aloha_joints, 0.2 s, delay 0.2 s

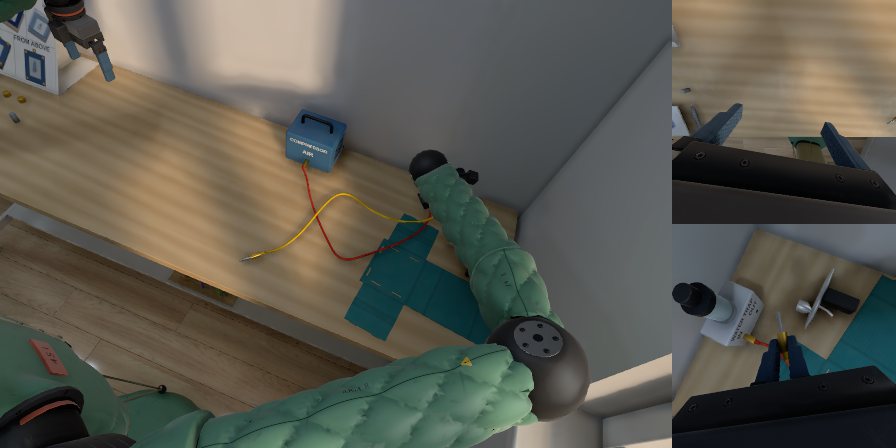R joints 108 43 -125 90 -108 66 -87, 942 -384 117, 37 -32 -87, -64 -77 0, 13. L joints 67 72 -46 117 94 -113 43, 628 463 306, 0 0 -100, 0 -100 0, 110. Torso joints 624. Base. Camera 211 -423 952, 51 24 -82, 56 -82 11
[1.174, 1.258, -0.802, 2.046, 1.639, -1.966, 0.755, 1.00, 1.883, 0.755, -2.177, 1.566, -1.888, 1.156, -1.526, 0.11, 0.624, 0.000, 0.000, 0.000]

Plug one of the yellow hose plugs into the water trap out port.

[1.175, 1.258, -0.801, 2.043, 1.639, -1.967, 0.753, 1.00, 1.827, 0.873, -2.174, 1.560, -1.808, 0.766, -2.298, 0.00, 0.623, 0.000, 0.000, 0.000]
